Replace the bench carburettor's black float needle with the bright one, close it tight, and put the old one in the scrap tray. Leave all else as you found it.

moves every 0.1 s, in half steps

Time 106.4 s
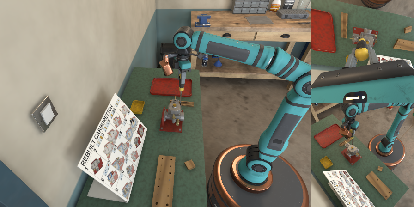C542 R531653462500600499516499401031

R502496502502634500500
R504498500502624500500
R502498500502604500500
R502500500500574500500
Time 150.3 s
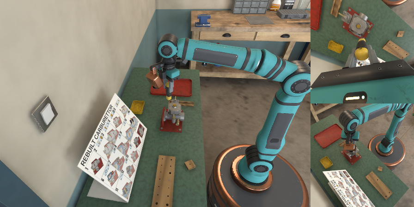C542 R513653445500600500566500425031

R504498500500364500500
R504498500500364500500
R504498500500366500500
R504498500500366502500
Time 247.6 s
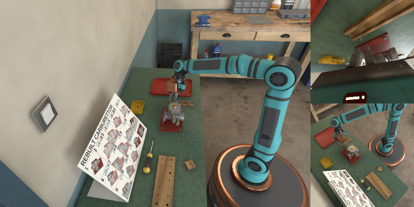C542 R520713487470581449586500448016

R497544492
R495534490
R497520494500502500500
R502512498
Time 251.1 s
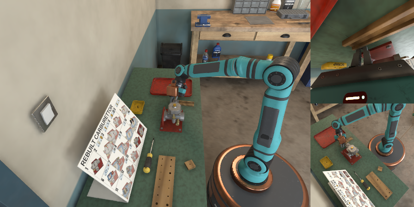C542 R520720487467580449584500445008

R506454503502500500500
R510430503
R516420498504498498500
R529412491510494495500
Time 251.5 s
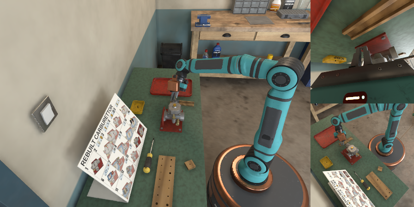C542 R522709488468581450584500445008

R544404481515490490500
R553398468525484487500
R548400461532480482500
R527418455546474477500
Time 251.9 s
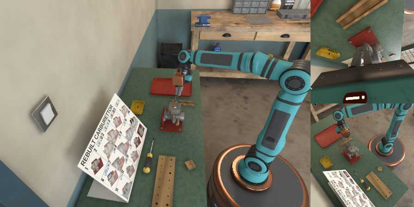C542 R530692483479590461589501454008

R503438449556468474500
R482462448564466473500
R470474449566464477500
R467482451566464481500
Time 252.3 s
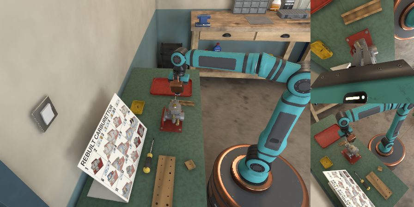C542 R527685474498600495596500473008

R467488451561466485500
R475500454543476491500
R486510459524488497500
R495512474508496499500
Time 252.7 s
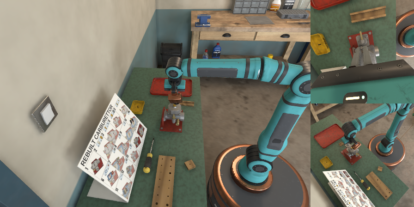C542 R523686466503598520599500486008

hold
R502498498500500500500
R502498500
hold
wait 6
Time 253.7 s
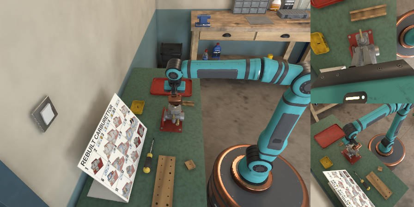C542 R523687466503598520599500486008

hold
R502496502
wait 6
R502506498
R502512496
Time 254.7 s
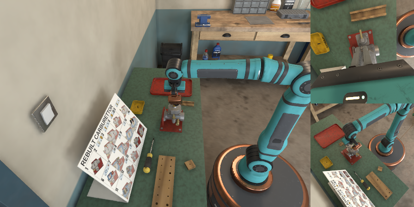C542 R523686466503598520599500486008

R501518494
R501516490
R501510490
R501502488
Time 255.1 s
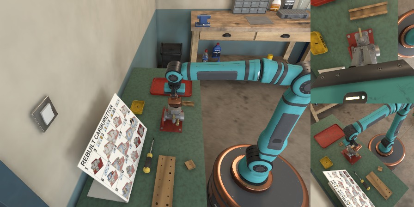C542 R522689465503598521599500486008

R501498490
R501496490
R501496492
R501494492
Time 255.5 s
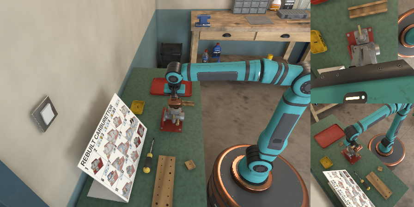C542 R522690463503598521599500486008

hold
R501496494
hold
R502498496
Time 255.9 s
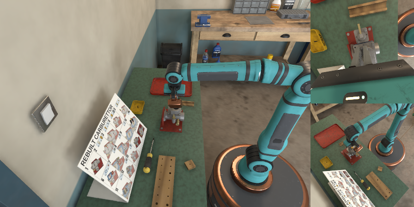C542 R522689462503598521599500487008

R502498496
hold
hold
hold
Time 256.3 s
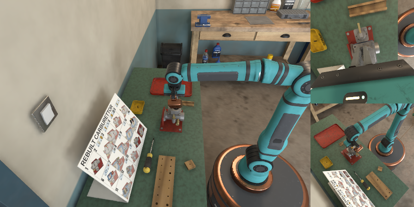C542 R522689462503598521599500486008

R500490504500508500500
R497484508500520500500
R493478511500542500500
R489482509500564500500
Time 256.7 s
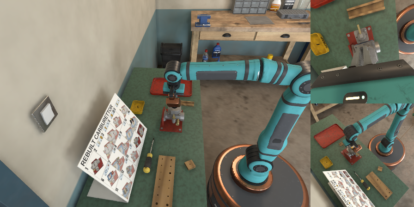C542 R522687463505598520597500476008

R487488507500590500500
R487494505500610500500
R487496505500620500500
R486498503500624500500
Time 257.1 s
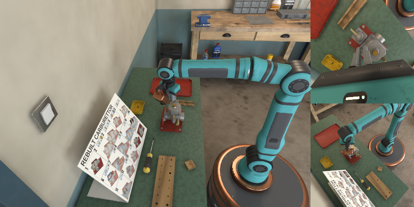C542 R519686464516598513566500425008

R486498503500624500500
R488500505500624500500
R490500505500624500500
R490498505500622500500
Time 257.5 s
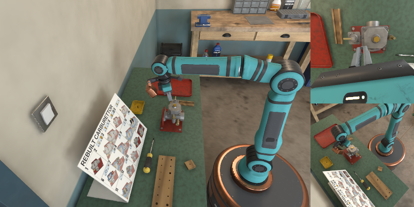C542 R516686465521598499498500400008

R492498505500622500500
R492500505500618500500
R496506504500600500500
R498510500500574500500
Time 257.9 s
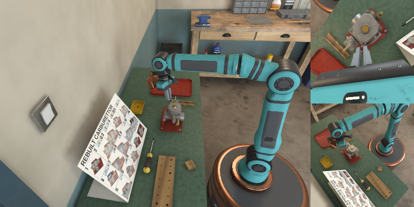C542 R515686466516598487439500421008

R502518498502542500500
R504520496
R504516498
R502506498500500500500
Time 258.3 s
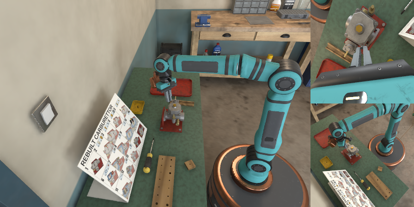C542 R515690465513598484420500439008

R502500500
hold
hold
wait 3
R502504498
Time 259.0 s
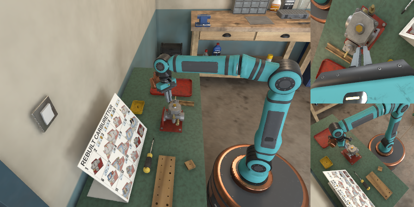C542 R515690465513598484421500439008

R502508498
R502514496
R502514498
R502514498
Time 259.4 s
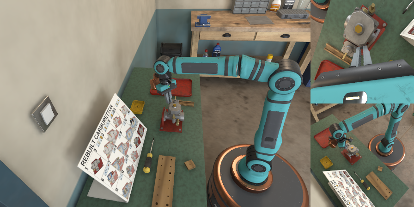C542 R515693465513598484421500439008

hold
R502504500
hold
hold
hold
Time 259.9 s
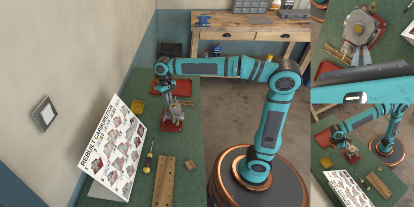C542 R515694465513598484421500439008

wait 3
R502498498
hold
R502500498
hold
R502502498
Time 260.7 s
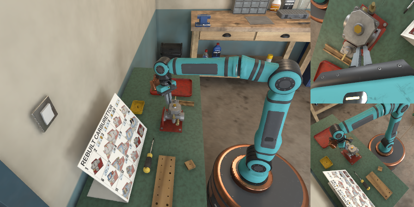C542 R515694465513598484421500439008

hold
R502502500
hold
R502500500
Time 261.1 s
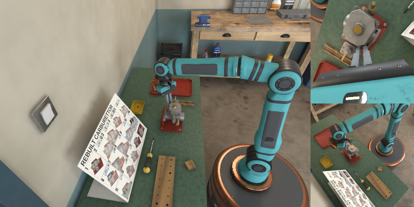C542 R515695465513598484421500439008

hold
hold
R502500500
hold
R502502500
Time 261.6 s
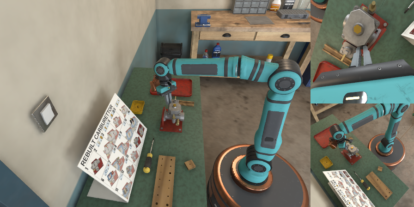C542 R515695465513598484421500439008

R502502500
hold
R502500500
R502500500
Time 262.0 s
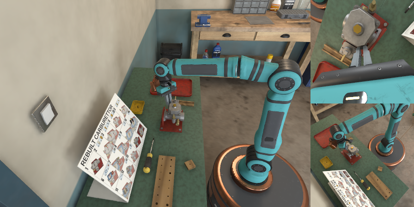C542 R515696465513598484421500439008

hold
R502500500
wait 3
R500500500
hold
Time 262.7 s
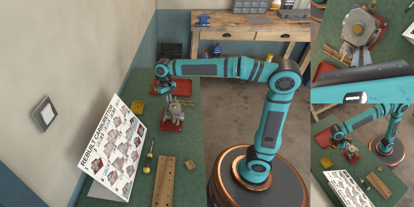C542 R515696465513598484421500439008

hold
R502500498
hold
hold
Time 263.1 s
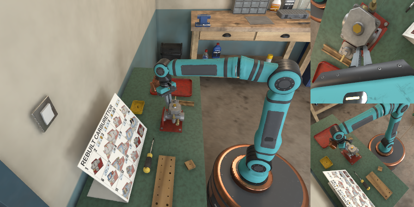C542 R515697465513598484421500439008

hold
hold
R502496500500500500506
hold
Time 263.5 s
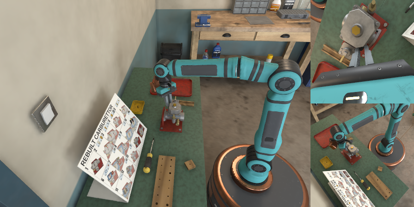C542 R515697464513598484421500439014

hold
hold
hold
hold
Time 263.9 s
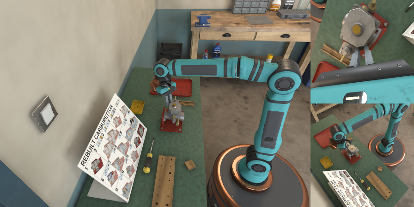C542 R515697465513598484421500439014

hold
hold
R502474500
R502450498
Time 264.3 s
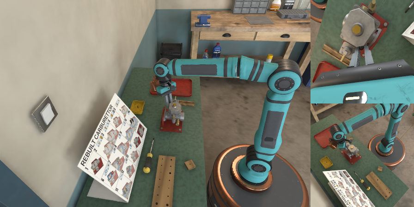C542 R515695465513598484421500439014

R504426496498488500500
R505424491496472498500
R507442487493448493500
R510468483491428489540
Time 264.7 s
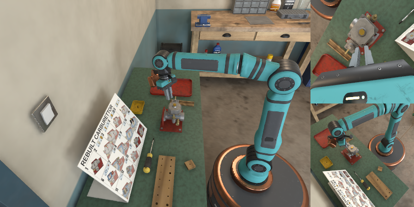C542 R515683463518597484434500425014

R510488481491416487540
R512494481493414487540
R510492485495426488540
R509494487497444490540
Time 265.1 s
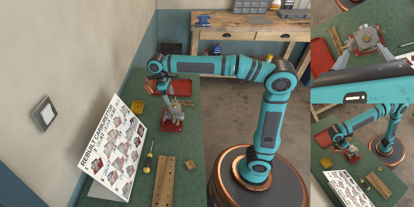C542 R517682460531595492477500403094

R505496493499468494527
hold
hold
hold
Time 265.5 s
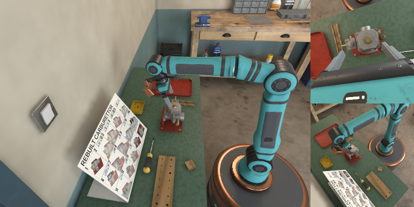C542 R517682460534594496487500401110

hold
hold
hold
hold
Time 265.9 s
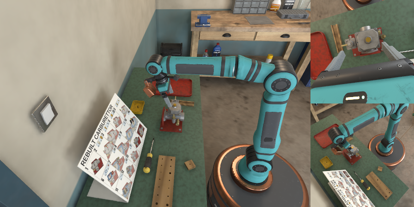C542 R517682460534594496486500401110

hold
hold
hold
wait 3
R504498500500480504464
